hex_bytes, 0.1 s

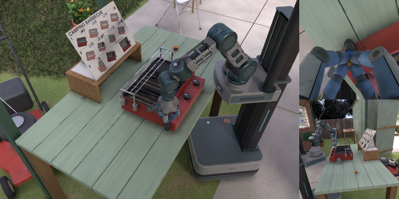R 79 1032 868, 4 100 6, 23 -7 97, 9, tips 0 -14 157, 14 0 157, 0 14 157, -14 0 157. Base. Camera 1167, -1 72 69, 100 1 0

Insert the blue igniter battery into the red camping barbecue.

7FC80B80482780A7FFFFF800800800800800800800800800800800800800800800
